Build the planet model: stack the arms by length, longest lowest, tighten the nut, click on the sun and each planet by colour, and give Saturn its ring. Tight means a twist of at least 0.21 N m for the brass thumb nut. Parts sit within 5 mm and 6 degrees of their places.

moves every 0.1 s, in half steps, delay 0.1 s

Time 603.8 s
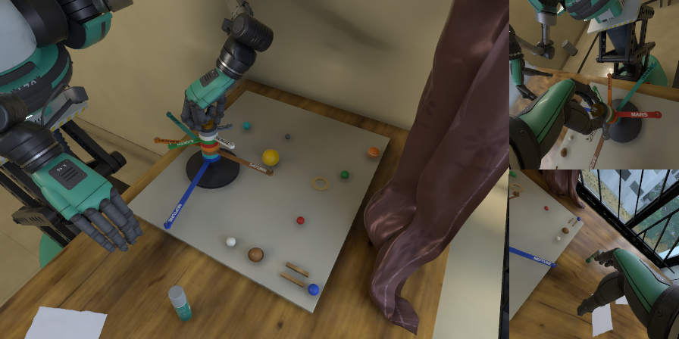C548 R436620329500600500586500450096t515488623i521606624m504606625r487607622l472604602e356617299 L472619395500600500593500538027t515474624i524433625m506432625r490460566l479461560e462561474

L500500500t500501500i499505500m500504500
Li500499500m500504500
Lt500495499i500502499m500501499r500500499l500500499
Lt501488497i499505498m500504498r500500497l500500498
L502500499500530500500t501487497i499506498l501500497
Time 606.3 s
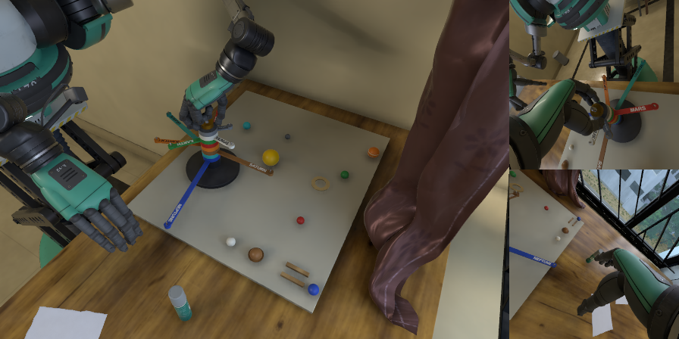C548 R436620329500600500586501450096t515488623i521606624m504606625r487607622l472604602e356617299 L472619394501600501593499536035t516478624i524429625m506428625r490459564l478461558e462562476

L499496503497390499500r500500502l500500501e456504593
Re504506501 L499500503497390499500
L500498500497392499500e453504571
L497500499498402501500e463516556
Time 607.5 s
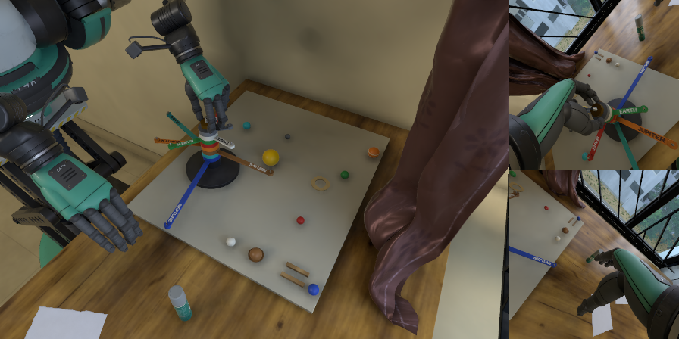C548 R436620329500600500586501450096t515488623i521606624m504606625r487607622l472604602e357618299 L472619395500600499422501562033t515477624i524430625m506429625r490459566l478461559e452565495

L500500500502472499500t500496500i500505500m500504500
Lt500501500i500505500m500504500
Li500505500m500504501
Li499500500m500504501
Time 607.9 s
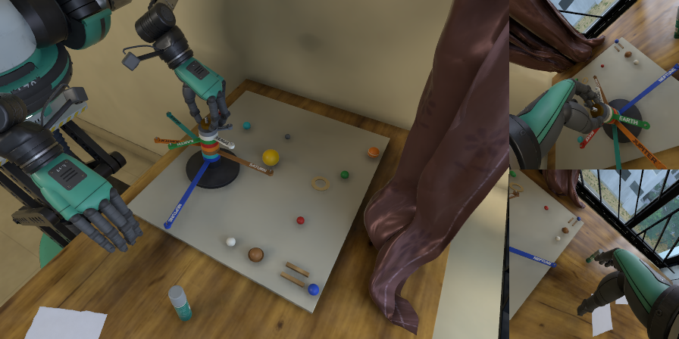C548 R436620329500600500586500450096t515488623i521606624m504606625r487607622l472604602e357618299 L472619395501600500412501547025t514475624i524436626m506434625r490459566l478461559e454564492

Lm500505500
Lt501496499i499503499m500501499
L499500503t501490498i500507499m500503498r500500498l501499499
L497502503501500502500t501485497i499509498m500506497r500500497l501499497
Lt501488497i499507498
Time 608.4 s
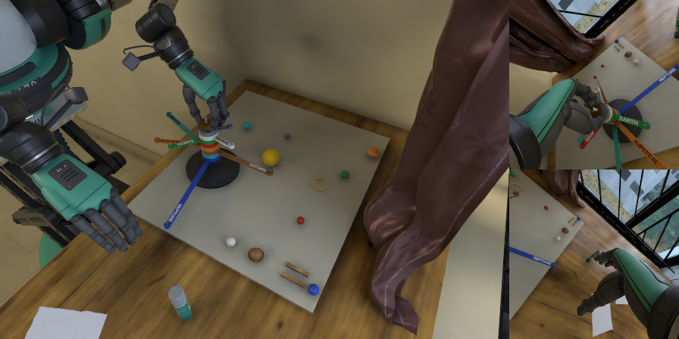C548 R436620329500600500586501450096t515488623i521606624m504606625r487607622l472604602e357618299 L472619395501600500412501548023t515474624i524437626m506436625r490459565l479461559e454564492

Li499508497r500500497l501500497
Lt501488497i499509497m500507497r500500497
Lt501486496i498510497m500508496l500500498
Lt502477493i497514496m500512495r500500497l500500498
L498504501t503468487i497519493m499517493l500500498
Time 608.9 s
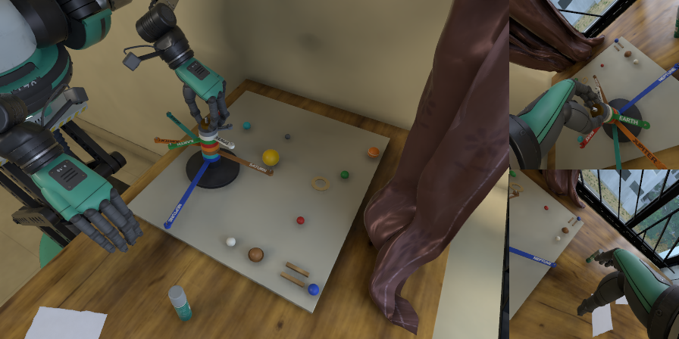C548 R436620328500600500586501450096t515488623i521606624m504606625r487607622l472604602e357618299 L472620395500600500412500547021t515472624i524437625m506436625r490460560l479460554e454564492

L499504503500520500500t503467487r500499497l500499498
L499504503500560500500t503466486i497519492m499517492
L499504503500586500500i496519493l500499499
L499504503500586500500r500499499l500499499
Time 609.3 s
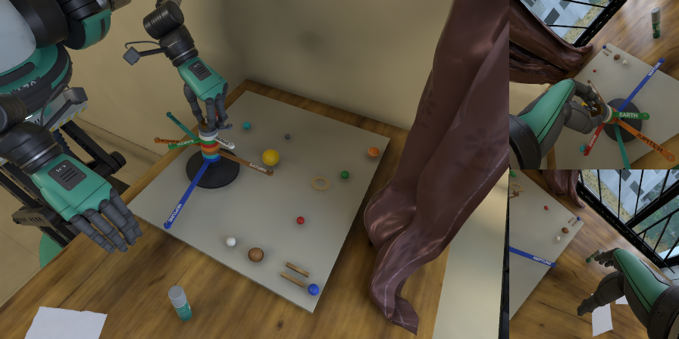C548 R436620329500600500586501450096t515488623i521606624m504606625r487607622l472604602e357618299 L472620395501600500434500575019t515472624i525438625m506436625r490459557l478459552e450568498

L499504503500582500500
L499504503501586502500e498502507
L501504502499592503500i497520492r499499499
L501504502499596503500
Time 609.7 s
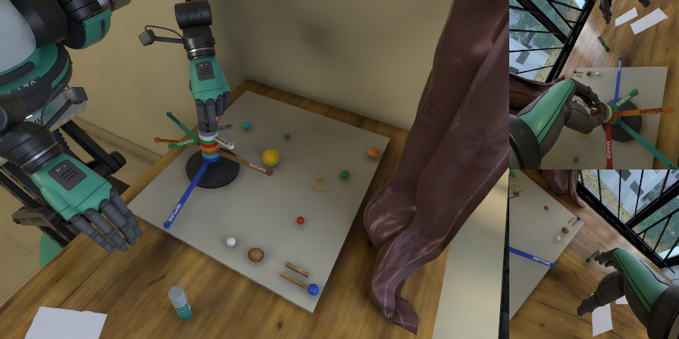C548 R436620328500600500586500450096t515488623i521606624m504606625r487607622l472604602e356617299 L472620395500600501490499599019t517472624i524438626m505437625r490458556l478459551e449569500

L501504502500596500500
L498504501500590500500e534492454
L498504501499582503500
L499504503501588502500t498467486m500515494
